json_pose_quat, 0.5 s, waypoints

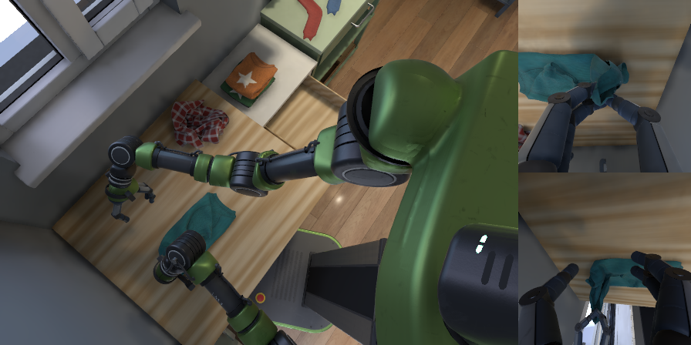R 621 -100 902, -14 27 -95, -47 -86 -17, 75, tips 0 -47 146, 12 45 146, -12 45 147. L 458 44 894, 12 -5 -99, 55 84 2, 0, tips 0 3 141, 12 -8 145, -12 -2 143. Base. Camera 235 4 1918, 3 -28 -96, -98 -20 3
{"right": {"position": [0.621, -0.100, 0.902], "rotation": [0.114, -0.960, 0.234, 0.103], "gripper": 0.075, "thumb": [0.000, -0.047, 0.146], "index": [0.012, 0.045, 0.146], "middle": [-0.012, 0.045, 0.147]}, "left": {"position": [0.458, 0.044, 0.894], "rotation": [0.063, 0.284, 0.957, -0.007], "gripper": 0.000, "thumb": [0.000, 0.003, 0.141], "index": [0.012, -0.008, 0.145], "middle": [-0.012, -0.002, 0.143]}, "base": [0.000, 0.000, 0.000]}

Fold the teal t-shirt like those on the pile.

{"right": {"index": [0.012, 0.046, 0.146], "middle": [-0.012, 0.046, 0.147]}, "left": {"position": [0.475, 0.089, 0.858], "rotation": [0.056, 0.301, 0.952, -0.004], "thumb": [0.000, -0.012, 0.133], "index": [0.012, 0.009, 0.137], "middle": [-0.012, 0.008, 0.138]}}
